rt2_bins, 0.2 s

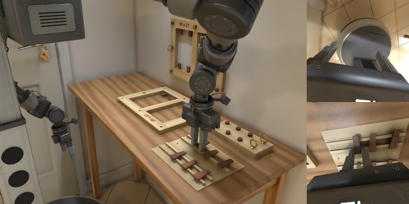R 334 -459 832, 0 0 -100, -3 -100 0, 21. L 140 172 540, 11 -15 -98, 0 -99 15, 110. Base. Camera -198 -891 1270, 58 71 -41, 77 -63 0

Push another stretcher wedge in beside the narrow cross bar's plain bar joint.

0 142 149 137 128 128 128 210 128 128 128 128 128 128 0 128 128 128
